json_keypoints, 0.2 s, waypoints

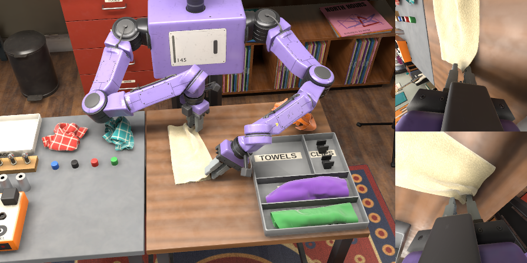R 325 -30 25, 0 0 -100, -75 -66 0, 27. L 544 6 31, 0 -66 -75, 8 75 -66, 18. Base. Camera 1461 -80 1177, -69 4 -72, 8 100 -2
{"right": {"points": [325.0, -29.6, 145.0, 342.7, -14.5, 25.0, 307.3, -45.8, 25.1]}, "left": {"points": [543.9, 85.4, 121.6, 545.5, 20.6, 18.8, 542.5, -7.8, 43.6]}, "base": [0.0, 0.0, 0.000]}

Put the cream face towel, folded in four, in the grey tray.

{"right": {"points": [325.5, -29.8, 152.5, 343.4, -14.7, 32.5, 308.0, -45.9, 32.5]}, "left": {"points": [543.7, 94.5, 131.2, 545.3, 29.8, 28.4, 542.3, 1.4, 53.2]}, "base": [0.1, 0.0, 0.000]}
